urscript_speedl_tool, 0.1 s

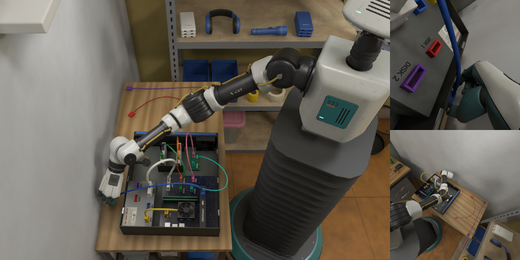R -321 1172 538, -33 94 -2, -6 -4 -100, 18, tips 15 24 124, 15 70 125, 6 43 74, -10 40 66, -22 39 59. Base. Camera 1215, 0 81 59, 100 0 0

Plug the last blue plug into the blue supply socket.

speedl(in_tool([0.000, 0.000, 0.000, 0.00, 0.00, 0.00]), a=5)
rq_move(222)
set_thumb([-0.001, 0.021, 0.000])
set_index([-0.005, -0.021, 0.000])
set_middle([0.000, 0.000, 0.000])
set_ring([0.000, 0.000, 0.000])
set_little([0.000, 0.000, 0.000])
set_base([0.000, 0.000, 0.00])
